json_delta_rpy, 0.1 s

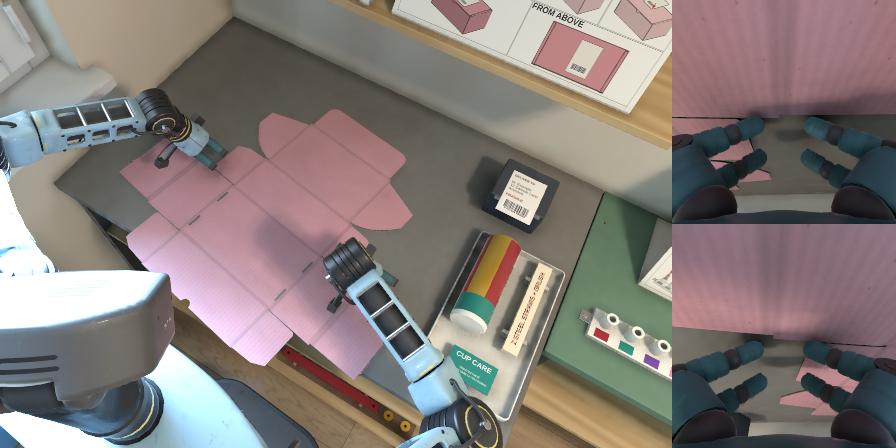R 481 -65 2, 37 0 -93, 1 100 0, 33, tips 19 -25 109, 19 24 109, -19 24 109, -19 -24 109. L 531 399 3, 38 -4 -93, 11 99 0, 34, tips 19 25 110, 19 -25 109, -19 -25 109, -19 25 109. Base. Camera 93 -198 940, 42 23 -88, 56 -83 5

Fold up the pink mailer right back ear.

{"right": {"position": {"x": 0.0, "y": 2.2, "z": 0.0}, "grip": 0.31}, "left": {"position": {"x": -10.7, "y": 3.0, "z": -0.1}, "rotation": {"roll": 0.4, "pitch": -0.1, "yaw": 1.4}, "grip": 0.31}}
